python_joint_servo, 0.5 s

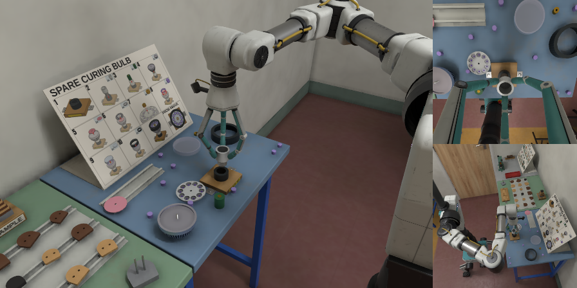R joints 102 42 -94 126 94 -88 -157, 495 -100 100, 0 0 -100, -50 -87 0, 33, tips 0 -22 199, 20 12 199, -21 12 199. Torso joints 284. Base. Camera 100 528 644, 45 -69 -57, -83 -55 0
arm.servo_j([1.778, 0.740, -1.637, 2.200, 1.641, -1.535, -2.738])
arm.gripper.move(0.033)
arm.move_thumb(0.000, -0.022, 0.199)
arm.move_index(0.020, 0.012, 0.199)
arm.move_middle(-0.021, 0.012, 0.199)
torso.move(0.284)
base.move(0.000, 0.000, 0.000)

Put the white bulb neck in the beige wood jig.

arm.servo_j([1.769, 0.738, -1.637, 2.199, 1.630, -1.524, -2.770])
arm.gripper.move(0.019)
arm.move_thumb(0.000, -0.018, 0.199)
arm.move_index(0.016, 0.009, 0.198)
arm.move_middle(-0.016, 0.009, 0.198)
